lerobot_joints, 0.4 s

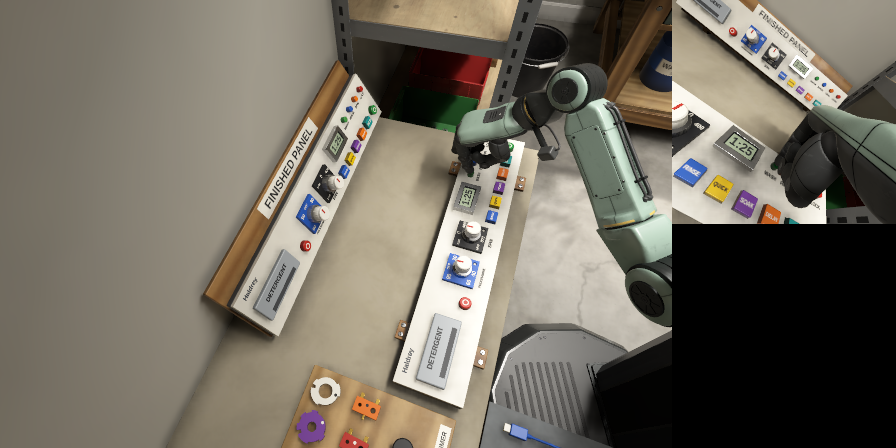R joints 68 9 111 26 -92 -40, 356 -412 905, 1 -1 -100, 93 -36 1, 0, tips 27 53 97, 23 57 149, 8 52 90, -14 49 80. Torso joints 675. Camera 562 160 1646, 10 -51 -85, -99 -1 -10
{"j1.pos": 68.3, "j2.pos": 8.8, "j3.pos": 111.4, "j4.pos": 26.5, "j5.pos": -92.2, "j6.pos": -39.5, "grip.pos": 0, "thumb_x.pos": 27.3, "thumb_y.pos": 53.1, "thumb_z.pos": 96.6, "index_x.pos": 23.2, "index_y.pos": 57.5, "index_z.pos": 148.7, "middle_x.pos": 7.8, "middle_y.pos": 52.3, "middle_z.pos": 89.7, "ring_x.pos": -13.6, "ring_y.pos": 48.5, "ring_z.pos": 79.7, "t1.pos": 675.5}

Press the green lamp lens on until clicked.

{"j1.pos": 69.0, "j2.pos": 7.2, "j3.pos": 109.2, "j4.pos": 26.4, "j5.pos": -89.9, "j6.pos": -41.5, "grip.pos": 0, "thumb_x.pos": 28.1, "thumb_y.pos": 53.9, "thumb_z.pos": 96.8, "index_x.pos": 23.3, "index_y.pos": 59.2, "index_z.pos": 149.6, "middle_x.pos": 7.8, "middle_y.pos": 52.4, "middle_z.pos": 89.2, "ring_x.pos": -13.6, "ring_y.pos": 48.5, "ring_z.pos": 79.6, "t1.pos": 673.8}
